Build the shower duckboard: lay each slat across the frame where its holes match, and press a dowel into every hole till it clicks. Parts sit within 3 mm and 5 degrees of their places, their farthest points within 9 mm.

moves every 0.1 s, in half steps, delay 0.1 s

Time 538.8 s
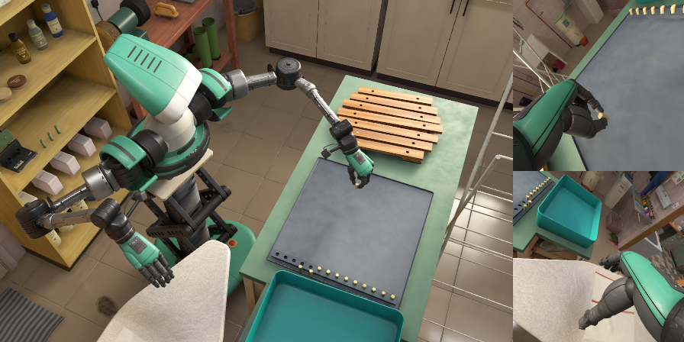C551 R405799408501600500580500440096t515488623i521606624m504606625r488607622l472604602e312788444 L565845515500600500430500571001t515464624i516441625m507456571r490460563l478460557e505790605

L514498609500502500500
L516496608t502497499
L514496607498502501500
L514498607
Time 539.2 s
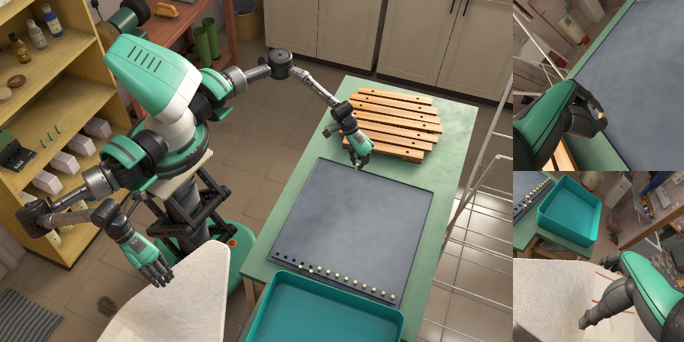C551 R405799408501600500580500440096t515488623i521606624m504606625r488607622l472604602e312788444 L568844538500600499431500572001t516464624i516441625m507456571r490460563l478460557e497790619

L516496608500502500500
L516496608
L514498607500502500500
L514496607500502500500
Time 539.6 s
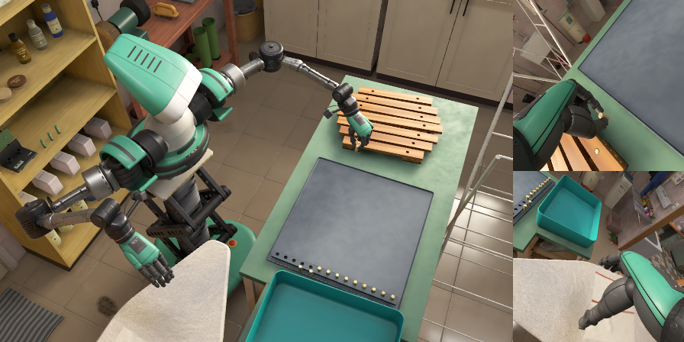C551 R405799408501600500580499440096t515488623i521606624m504606625r488607622l472604602e312788444 L571844560500600499432501573001t517464624i516441625m507456571r490460563l478460557e488789629

L514496609500502500500
L516498606500502500500t500497500
L516498606500502500500
L514498607
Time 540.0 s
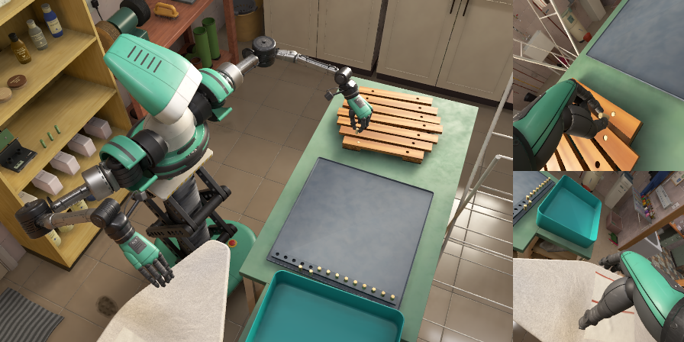C551 R405799408501600500580499440096t515488623i521606624m504606625r488607622l472604602e312788444 L574843583500600498433501574001t516464625i516441625m507456571r490460563l478460557e482788634

L513500596500502500500e487504512
L511506583e494506506
L508514552e501506502
L506518525
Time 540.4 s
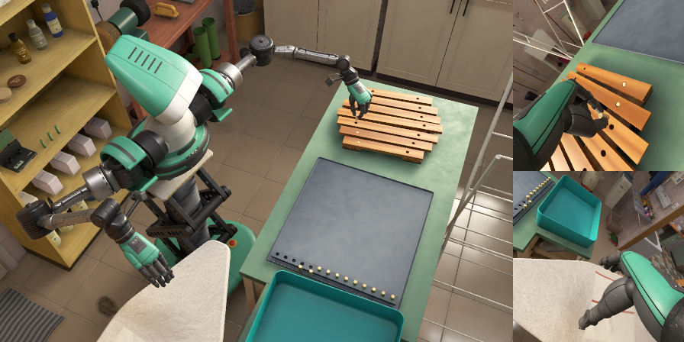C551 R405799408501600500580499440096t515488623i521606624m504606625r488607622l472604602e312789443 L576844600500600498433502574001t516464625i516441625m507456571r490460563l478460557e481788636

L500516508
hold
hold
hold
hold
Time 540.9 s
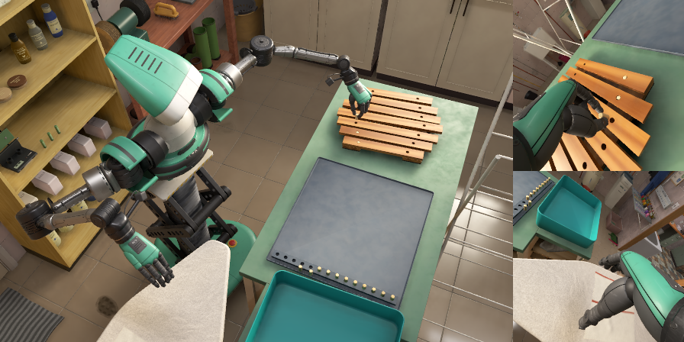C551 R405799408501600500580499440096t515488623i521606624m504606625r488607622l472604602e312789443 L576846601500600498433501575001t516464625i516441625m507456571r490460563l478460557e481788636

L502514499504502501500
L502526499507502504500
L502528499
L502522499502500501500t499497499
L500518500
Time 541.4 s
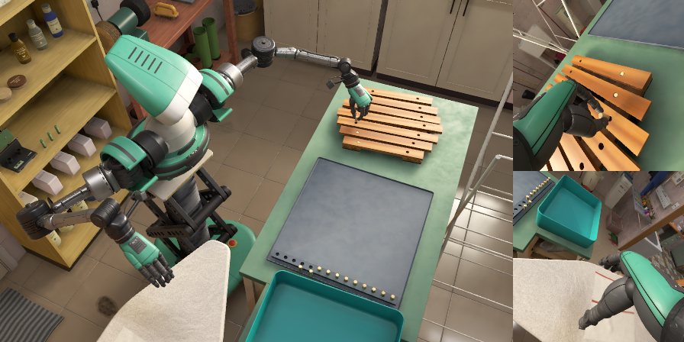C551 R405799408501600500580500440096t515488623i521606624m504606625r488607622l472604602e312789443 L577851601498600502434498575001t516464625i516441625m507456571r490460563l478460557e483789634

L498512501
L500506500
hold
hold
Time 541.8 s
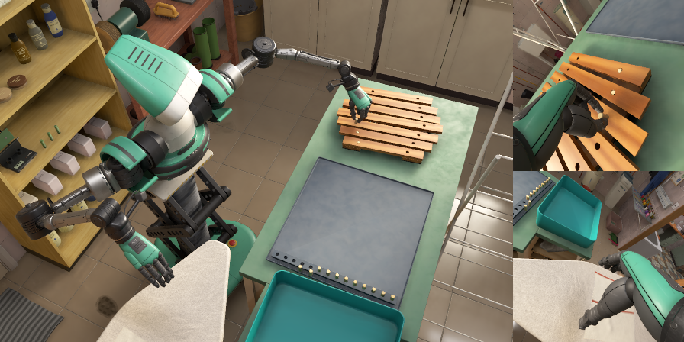C551 R405799408501600500580499440096t515488623i521606624m504606625r488607622l472604602e312789443 L577853601499600502434498575001t515464625i516441625m507456571r490460563l478460557e483789634

hold
L500506500
L501512502
L502510501
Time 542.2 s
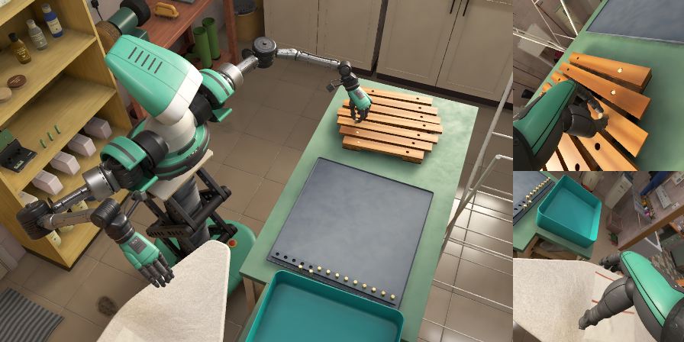C551 R405799408501600500580499440096t515488623i521606624m504606625r488607622l472604602e312789443 L577854601499600502434498575001t515464625i516441625m507456571r490460563l478460557e483789634

L505506503
L502504501
L500504500
hold
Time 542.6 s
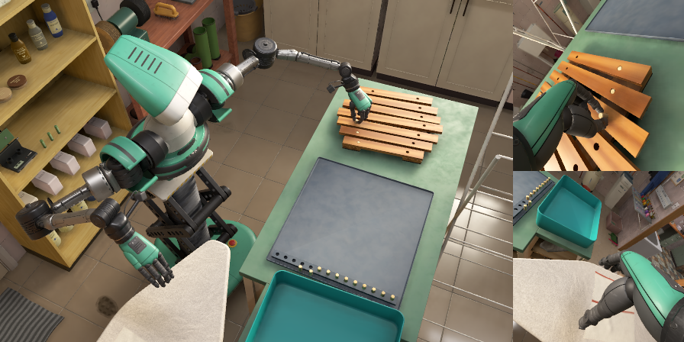C551 R405799408501600500580499440096t515488623i521606624m504606625r488607622l472604602e312789443 L577855601499600502434498575001t516464625i516441625m507456571r490460563l478460557e484790633

hold
Lt500497499i500501500
L501500502t500499500
Lt500501500i500499500
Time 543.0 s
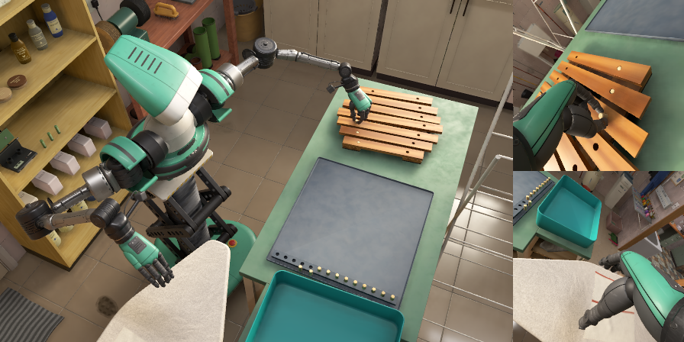C551 R405799408501600500580499440096t515488623i521606624m504606625r488607622l472604602e312789443 L577855601499600502434498575001t516465625i516441625m507456571r490460563l478460557e484790633

L500498500i500499500
L500488500t500502500i500498500
L499478502t500503500i500497500
L494474506503500503500t500507500i500494500m500500501r500500501
L488476510508500506500t500511500i499489500m500500502r500500502l500500501
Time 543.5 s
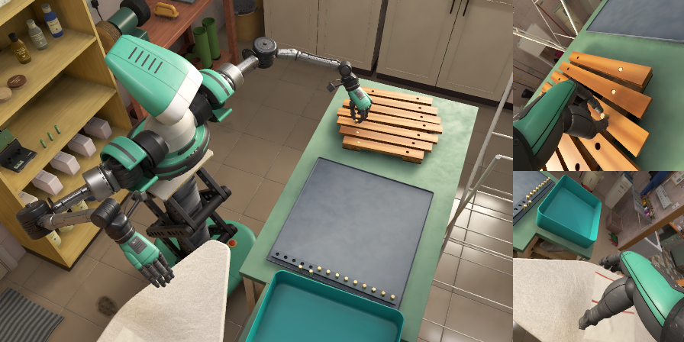C551 R405799408501600500580499440096t515488623i521606624m504606625r488607622l472604602e312789443 L577852602498600502434497575005t516468625i516438625m507456571r490460563l478460557e483789634

L489482512509500508500t500512499i499488500l500500502
L491486511506500506500i499492500m500500502r500500502
Lt499504500
Ll501501501
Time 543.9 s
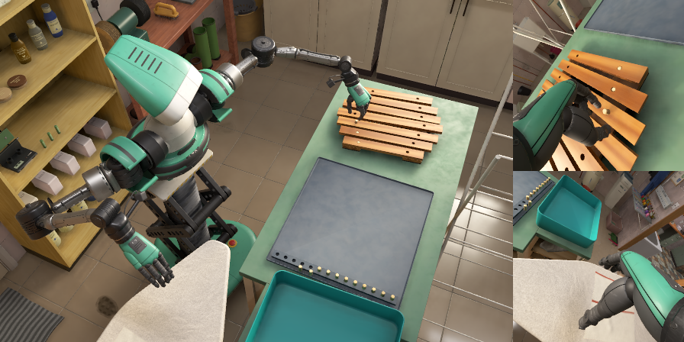C551 R405799408501600500580499440096t515488623i521606624m504606625r488607622l472604602e312789443 L574849604494600507434490575024t516480624i515426625m507456573r490460565l478460559e482789634

L500498500
hold
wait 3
L499500498
hold
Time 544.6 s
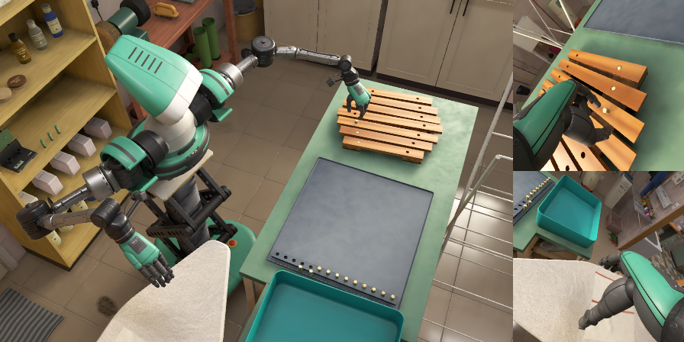C551 R405799408501600500580499440096t515488623i521606624m504606625r488607622l472604602e312789443 L574849604494600507434490575025t515481625i515426625m507456574r491460566l479461559e482789634

hold
hold
L492508507
L485516513
L487520512
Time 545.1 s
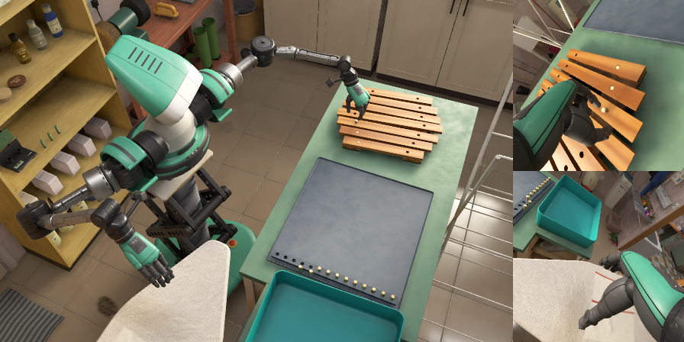C551 R405799408501600500580500440096t515488623i521606624m504606625r488607622l472604602e312789443 L573850605494600507434490575025t515481625i515426625m507456574r491460566l479461559e481788635

L495522506
L499522502
L499526502
L501522502
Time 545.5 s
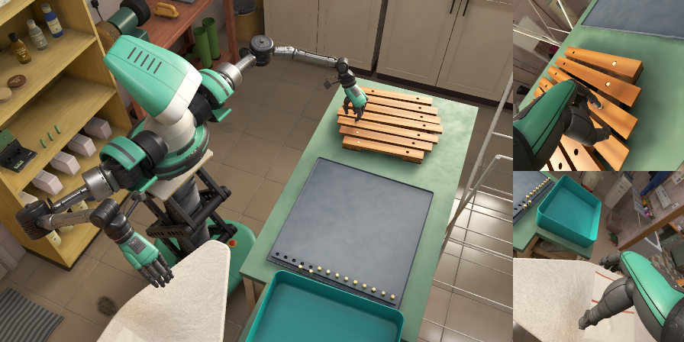C551 R404799407501600500580499440096t515488623i521606624m504606625r488607622l472604602e312789443 L572853605495600506434492575024t515481625i515428625m507456574r491460566l479461559e481788636

L499520504503500503500i499497501
hold
hold
L499506504i500496502
L501492504503500503500i500495502
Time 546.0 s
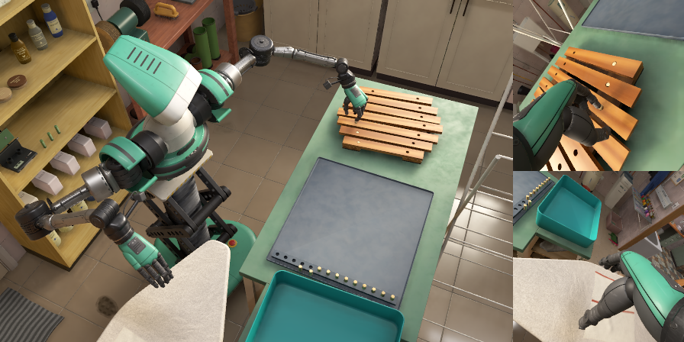C551 R404799407501600500580499440096t515488623i521606624m504606625r488607622l472604602e312789443 L572853606495600506434492575024t515481625i515427625m507456574r491460566l479461559e481788636

L504478499498500499500i500496501
L506466494491500492500
L504468493491500490500i500501499
L502476493492500494500i500502499
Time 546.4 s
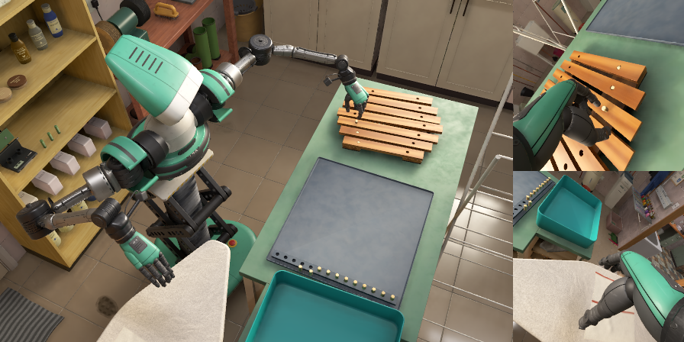C551 R405799408501600500580499440096t515488623i521606624m504606625r488607622l472604602e312789443 L573847605499600502434497575026t515481625i515424626m507456574r491460566l479461559e479788637

L501488498
Li500501500
hold
hold
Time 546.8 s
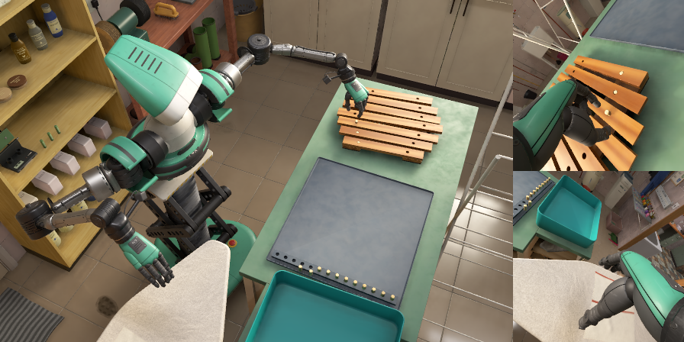C551 R405799408501600500580499440096t515488623i521606624m504606625r488607622l472604602e312789443 L574846604499600500434499575025t515481625i515425626m507456574r491460566l479461559e478788637

L508510491499500498500t500496500i500503500
L514522483t500494500i500506500
L516532483i500506500
L512534486t500495500i500506500
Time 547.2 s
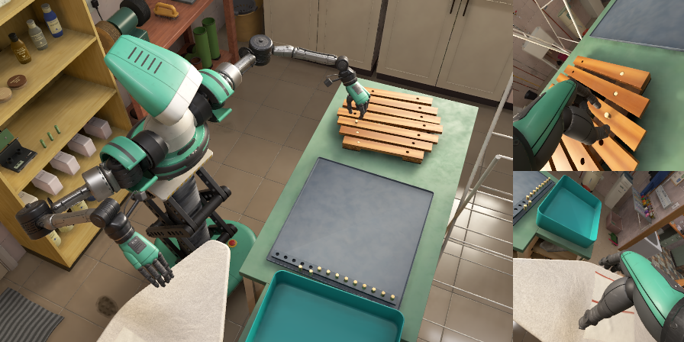C551 R405799408501600500580499440096t515488623i521606624m504606625r488607622l472604602e312789443 L576850602500600500434500575017t515476625i515430626m507456574r491460566l479461559e481788635

L508528493t500497499i500504499
L503522497t501492498i501508498m500500498r500500498l500500498
L500512500t500499500i500502500m500500501r499500500l500500501
Lt500496499i500504499m500501500r499500500l500500499
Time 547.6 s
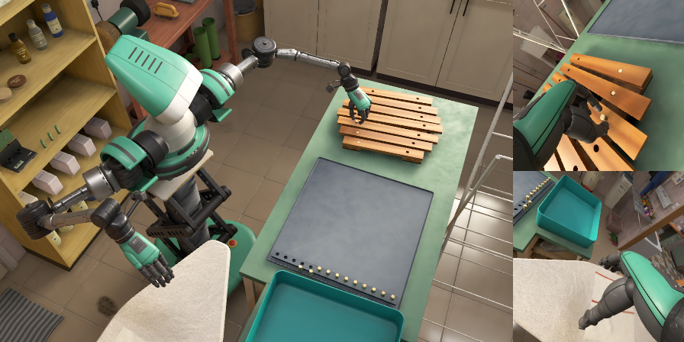C551 R405799408501600500580499440096t515488623i521606624m504606625r488607622l472604602e312789443 L577855601500600500434500575008t516470624i516437625m507456573r490460565l479461559e483789634

Lt500493498i501507498m500500497r500499498l500499498
Lt500501501i500498501m500500501r500500501l500500501
Lt499502501i499497501
Lt499500502i499499502
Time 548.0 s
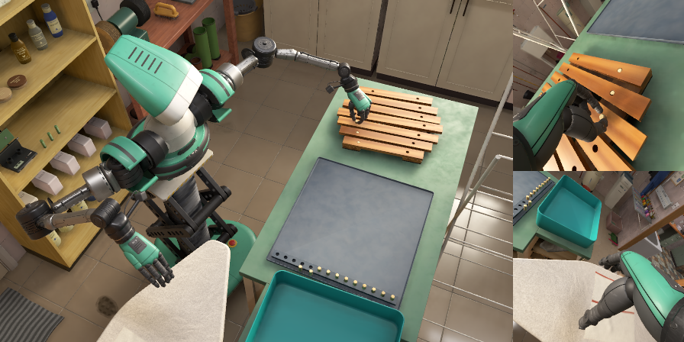C551 R405799408501600500580499440096t515488623i521606624m504606625r488607622l472604602e312789443 L577855601500600500434500575007t515469624i516437625m507457574r490460566l479461559e483789634

Lt500496500i500503500
Lt500495500i500505500
Ll500500499
Lt501496499i501504499m500500497r500499498l500500498
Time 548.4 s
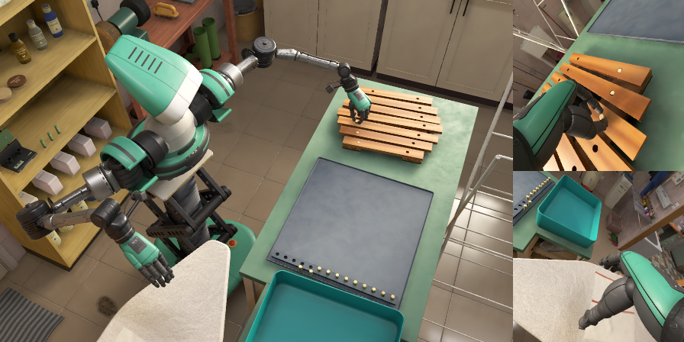C551 R405799408501600500580499440096t515488623i521606624m504606625r488607622l472604602e312789443 L577855601500600500434500575002t515466625i516441625m507456575r490460566l478461560e483789634

L500500500r500500497l501500497
Lt501495499i501504499m500500497r500500497
Lt500495499m500500497r500500497l501499498
L498502499m500500497l500499498
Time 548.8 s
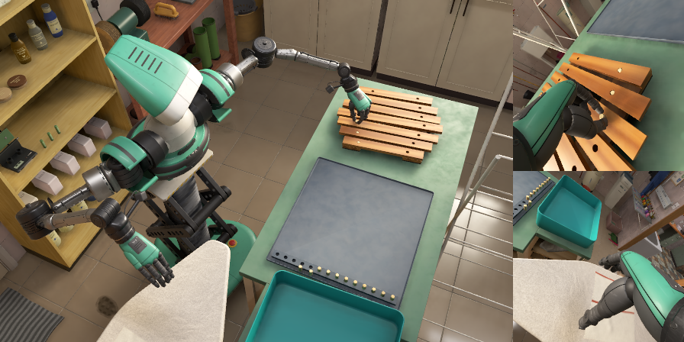C551 R405799408501600500580499440096t515488623i521606624m504606625r488607622l472604602e312789443 L577855601500600500434500575001t515465624i516442625m507456571r490460563l479461557e483789634

L497504497r500499498
L497504497
L497502497
L500502500
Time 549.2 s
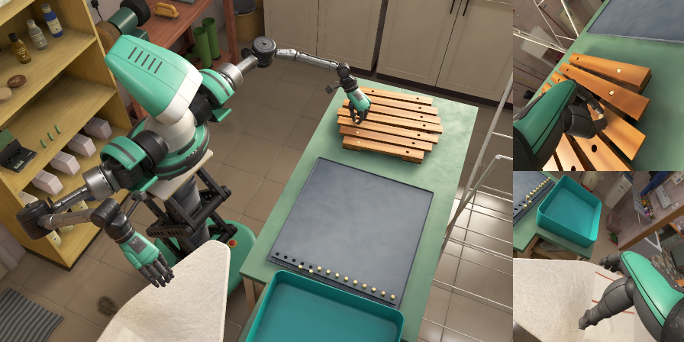C551 R405799408501600500580499440096t515488623i521606624m504606625r488607622l472604602e312789443 L576855600500600500434500575001t514465624i516442625m507456569r490459561l479460555e482789634

L502502501
L502502501
hold
hold
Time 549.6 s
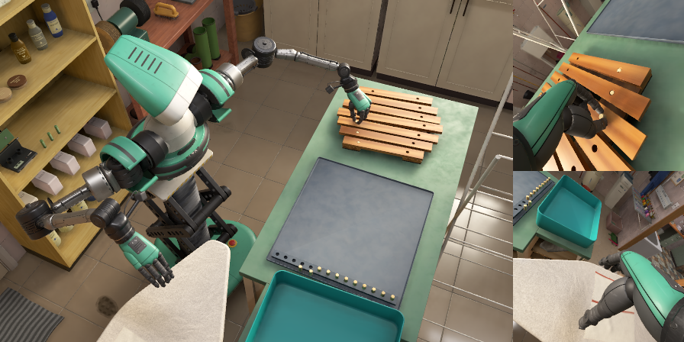C551 R405799408501600500580499440096t515488623i521606624m504606625r488607622l472604602e312789443 L577855601500600500434500575001t515465624i516442625m507456569r490459561l479460555e483789634

Lt501498499i500502499
L501500502t500501500i500501500
Li500499500
L500496500t500502500i500498500
L500486500t500502500i500497500
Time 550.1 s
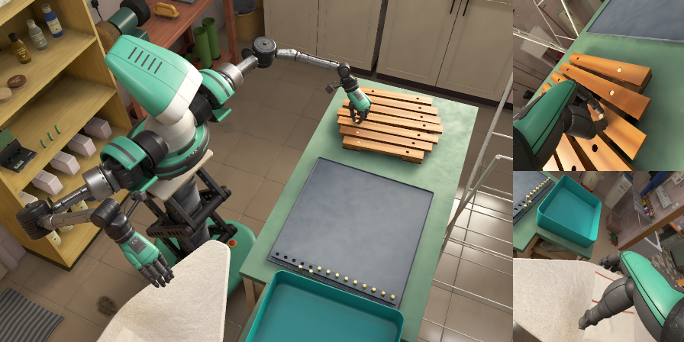C551 R405799408501600500580499440096t515488623i521606624m504606625r488607622l472604602e312789443 L577855601500600500434500575002t515466624i516441625m507456569r490459561l479460555e483789634

L499476502t500503500i500497500
L494474508506500505500t500508500i499492500m500500502r500500502l500500502
L489478512511500507500t500513500i499487500m500501503
L487482512511500509500m500501503r500500502
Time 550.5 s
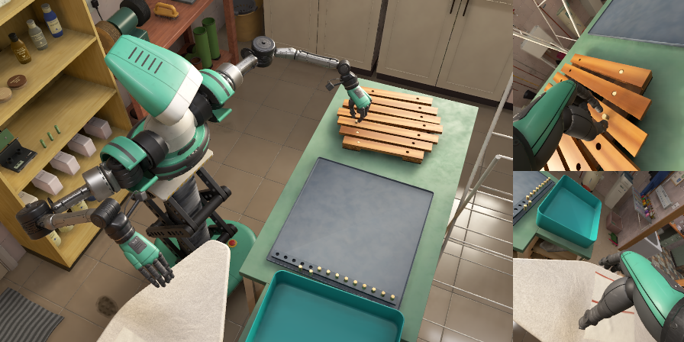C551 R405799408501600500580499440096t515488623i521606624m504606625r488607622l472604602e312789443 L576851602498600503434497575011t515472624i516435625m507456570r490459562l478460556e482788635

L489488512509500508500m499500502r500500502l500500502
L494494506m499499502r500500502
Lm500499502
Lr500501501l501501501
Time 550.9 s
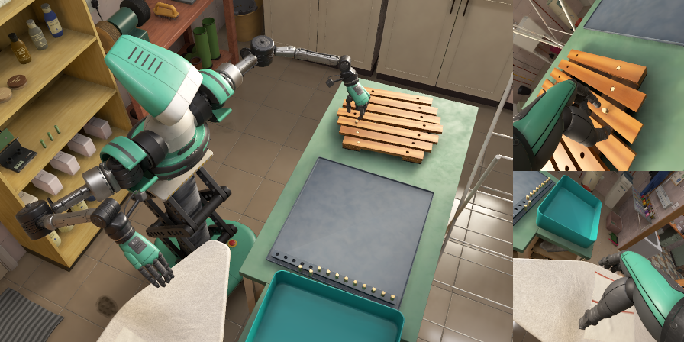C551 R405799408501600500580499440096t515488623i521606624m504606625r488607622l472604602e312789443 L574849604494600508434491575024t514481624i515426625m506456573r490459565l478460559e482788635

Lm500500501r500501501
L500500500
L495508506501500502500
L491516511
L493520511
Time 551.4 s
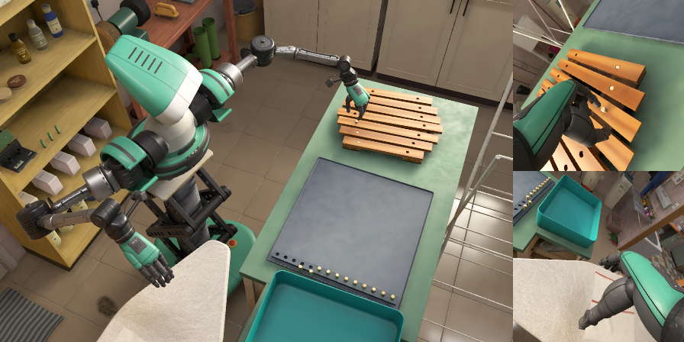C551 R405799408501600500580499440096t515488623i521606624m504606625r488607622l472604602e312789443 L573850605493599508434490575025t514481624i515426625m506456574r490460566l479461559e481788635

L497522505
L499520502
L498522501501500502500
hold
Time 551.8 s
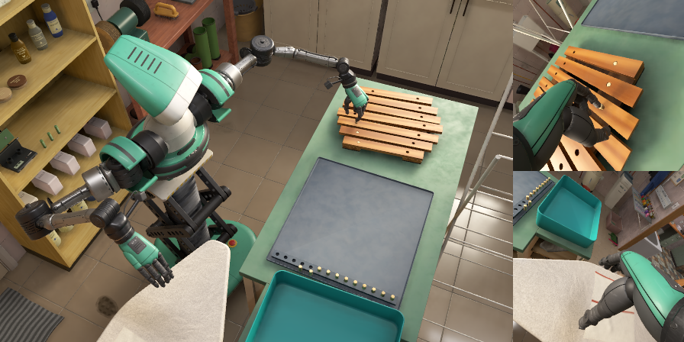C551 R404799407501600500580499440096t515488623i521606624m504606625r488607622l472604602e312789443 L573853605494600507434491574024t514481624i515427625m506456574r490460566l479461559e481788635

Li500498501
L499518504i500497501
Li500496501
L499516502
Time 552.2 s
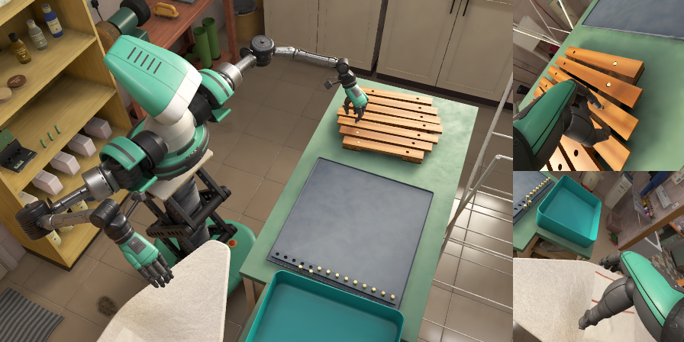C551 R405799407501600500580499440096t515488623i521606624m504606625r488607622l472604602e312789443 L573853605494600506434491574024t514481624i515428625m506456574r490460566l479461559e481788635

L501500502i499496501
L500486500501500502500
L503472497495500497500i499496501
L506462494491500490500i500501500
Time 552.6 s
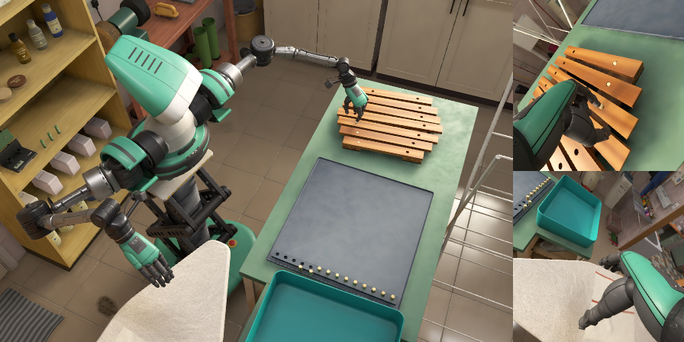C551 R405799408501600500580500440096t515488623i521606624m504606625r488607622l472604602e312789443 L573851605494600505434492575026t514481624i515423626m506456574r490460566l479461559e481788636

L505468494491500490500
L503478497492500494500
L503488497
L502496499
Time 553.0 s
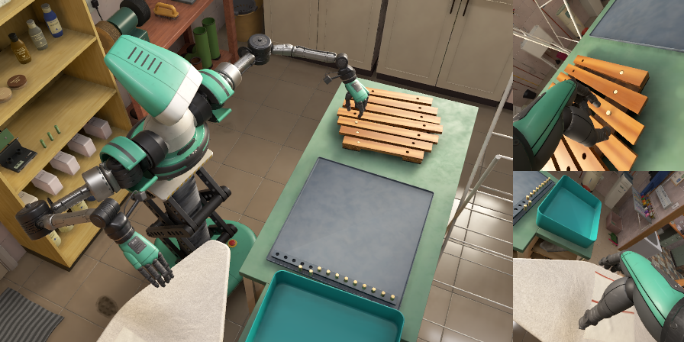C551 R405799408501600500580499440096t515488623i521606624m504606625r488607622l472604602e312789443 L574846604499600500434500575025t514481624i515425626m506456574r490460566l479461559e479787637

hold
hold
L495510504505500503500
L492520509510500505500
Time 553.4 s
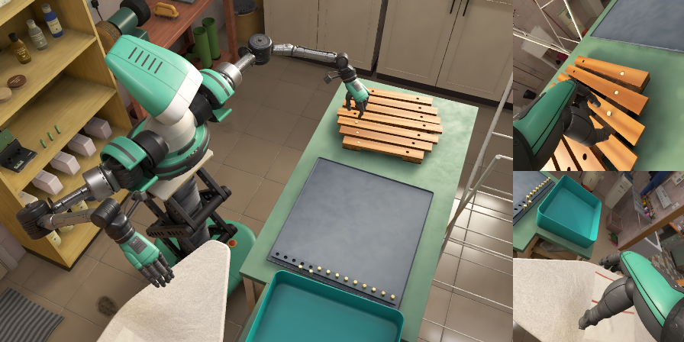C551 R405799408501600500580499440096t515488623i521606624m504606625r488607622l472604602e312789443 L574846604498600501434498575025t514481624i515425626m506456574r490460566l479461559e479787637

L492528509511500507500
L494530508509500508500
L497530505506500505500
L499528502
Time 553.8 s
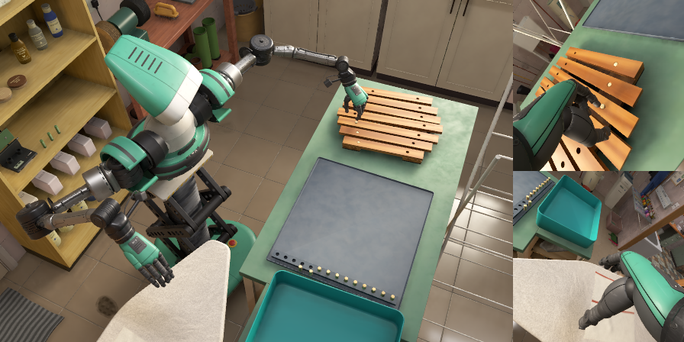C551 R405799408501600500580499440096t515488623i521606624m504606625r488607622l472604602e312789443 L572853606494600507434490575025t514481624i515425626m506456574r490460566l479461559e481788636

L501530502
L499542502
L499552504i500499500
L498560507
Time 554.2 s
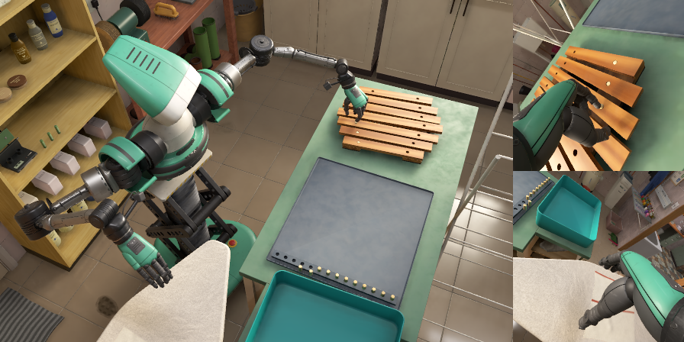C551 R404799407501600500580499440096t515488623i521606624m504606625r488607622l472604602e312789443 L573854605497600505433494574023t514481624i515429624m506456574r490460566l479461559e481788635

L498560515i500495501
L498552520i500493503
L507506502501500502500i500491504
Li499491504
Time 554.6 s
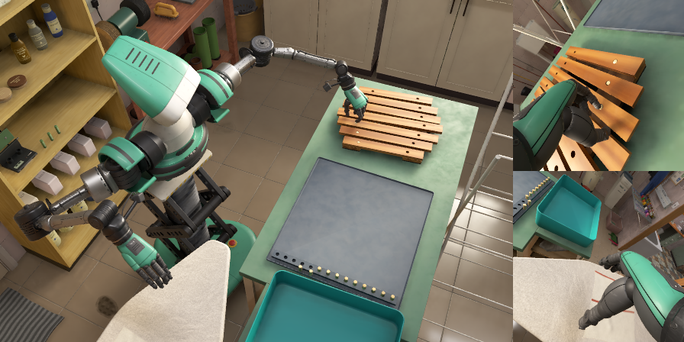C551 R404799407501600500580499440096t515488623i521606624m504606625r488607622l472604602e312789443 L573855606498600504433496574023t515481624i516429625m506456574r490460566l479461559e481788635

R510496505 Li499491502
Li499494501
Li498493500
hold
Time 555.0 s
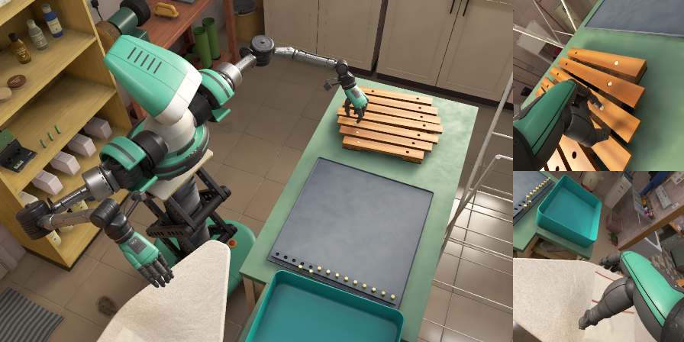C551 R404799407501600500580499440096t515488623i521606624m504606625r488607622l472604602e312789443 L574855605498600503433496574024t515481624i516427626m506456574r490460566l479461559e481788635

L503510503
L501506502i498493500
hold
L501504502
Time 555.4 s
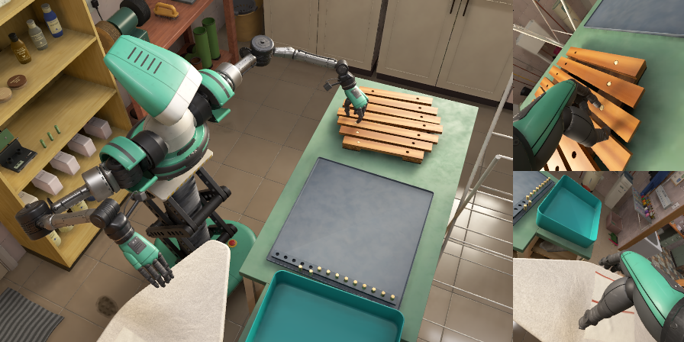C551 R405799408501600500580499440096t515488623i521606624m504606625r488607622l472604602e312789443 L574855605497600503433496574024t515481624i515426625m506456574r490460566l479461559e481788635

L501502502
L501500502i498494501
L499490502502500501500
L495478504506500505500
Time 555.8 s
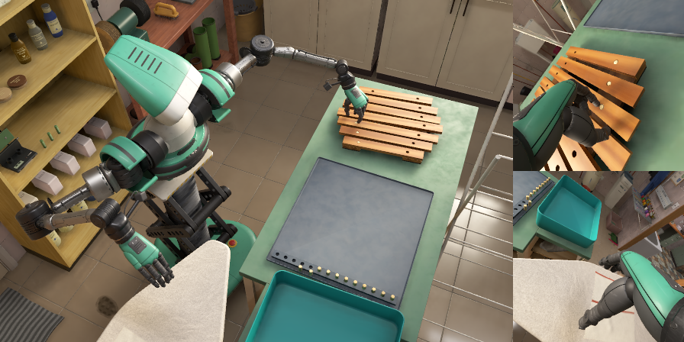C551 R405799408501600500580499440096t515488623i521606624m504606625r488607622l472604602e312789443 L573854606497600504433495574027t515481624i514420626m506456574r490460566l479461559e481788636

L496466501503500503500i501502500
L501462496495500497500i501505499
L504466493491500492500i501505499
L504478493491500492500
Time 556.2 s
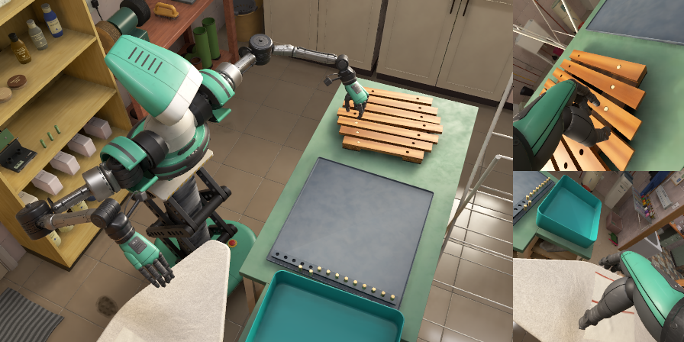C551 R405799408501600500580499440096t515488623i521606624m504606625r488607622l472604602e312789443 L573847605498600503433497574026t515481624i515424625m506456574r490460566l479461559e479787637

L503488495
R500500500 Li500501500
hold
hold
L493500483t500497500i500503500
